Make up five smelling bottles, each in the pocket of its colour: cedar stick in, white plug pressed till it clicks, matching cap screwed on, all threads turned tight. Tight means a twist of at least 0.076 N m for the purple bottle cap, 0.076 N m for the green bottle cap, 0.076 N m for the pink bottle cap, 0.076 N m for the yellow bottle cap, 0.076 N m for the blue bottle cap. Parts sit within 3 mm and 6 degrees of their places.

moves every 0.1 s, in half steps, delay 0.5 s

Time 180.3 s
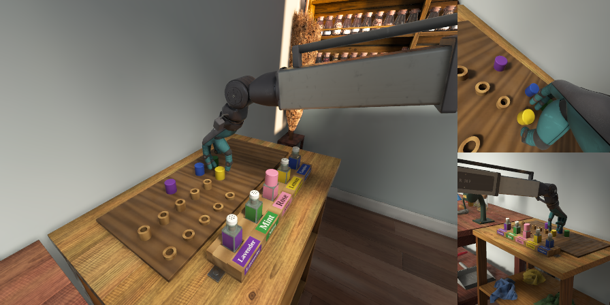C527 R494580385514598488423518561044t515519622i524579623m506575623r491531578l482532570e531522364

Rt500505500i500493500m500495500
Rt500505500i500492500m500495500
Rt500505500i500492500m500495500
Rt500499500i500492500m500500499
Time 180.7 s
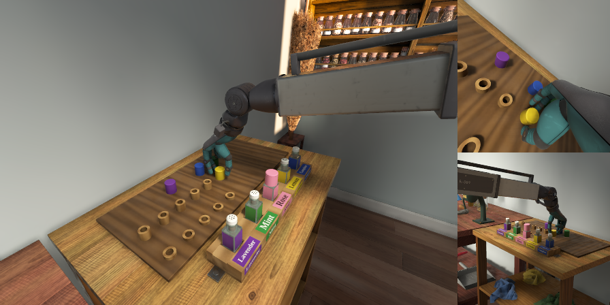C527 R494583385514598488423518561039t515520622i524578623m506570623r491531578l482532570e531524364

R501500502i500492499m500500499
Ri500493499
Rt501509498i500498499m500496499r500500499
Rt501515497i499498500m500494499r500499496l501500497
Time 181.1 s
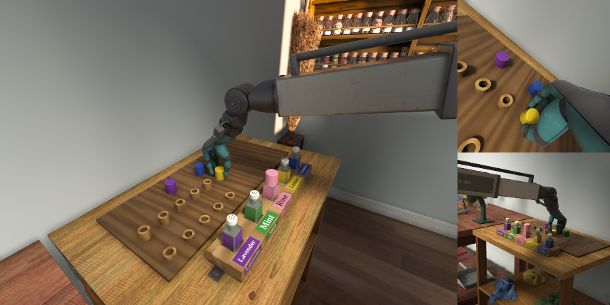C527 R494583385514598488423518561028t515524622i524570623m506564623r491531578l482532570e531524364

Rt502517496i499497499m500493498l502499496
Rt501511497i499496499m500495498r500499496
R500492500500492500500i499495499r500499496l501499496
R502478499498480501500r500499496l501499496
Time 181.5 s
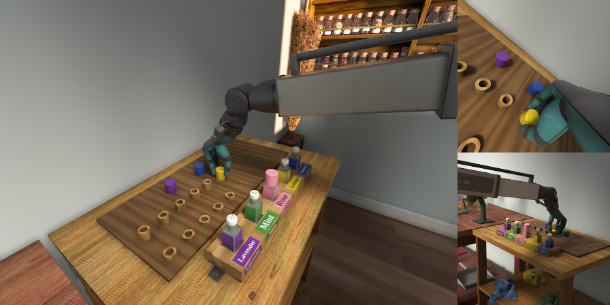C527 R494583385514598488423518561026t515522623i524562623m506564623r491531578l482532570e531524364

R510468497498462501500r500499496
R521462495500440500500t500509498r500499496l501500496
R529462492500426500500
R535468490498422501500t500511498i499493499m499493498r500499496l501500497
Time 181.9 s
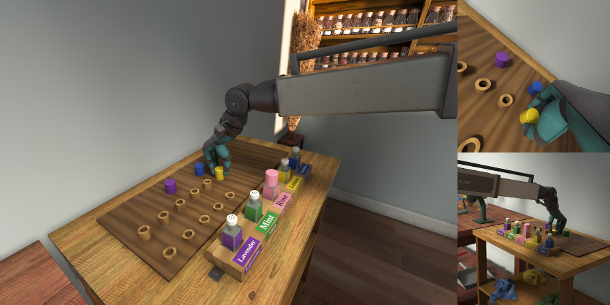C527 R494583385514598488423518561023t515526622i524564623m506563623r492530575l483531566e531524364

R538472487498422501500t501513497r500499496l500500498
R541472488498422501500r500499496l500500498
R542476487500422500500t501514496m500493497r500500496
R545478487499424498500l500501499
